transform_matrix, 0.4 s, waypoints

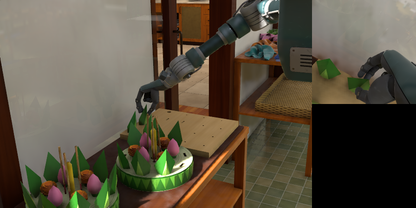R 658 -225 85, 16 17 -97, 99 -1 16, 18, tips 15 31 124, 24 65 125, 6 64 125, -10 40 65, -21 39 59. Base. Camera -67 937 601, 47 -81 -34, -87 -49 -4
matrix: -0.015 0.987 0.159 0.658 0.985 -0.013 0.173 -0.225 0.173 0.159 -0.972 0.085; gripper: 0.018; thumb: 0.015 0.031 0.124; index: 0.024 0.065 0.125; middle: 0.006 0.064 0.125; ring: -0.010 0.040 0.065; little: -0.021 0.039 0.059
base: 0.000 0.000 0.000

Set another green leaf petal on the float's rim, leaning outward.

matrix: -0.014 0.987 0.159 0.659 0.985 -0.013 0.172 -0.226 0.172 0.159 -0.972 0.086; gripper: 0.010; thumb: 0.015 0.034 0.124; index: 0.024 0.060 0.126; middle: 0.006 0.059 0.126; ring: -0.010 0.040 0.066
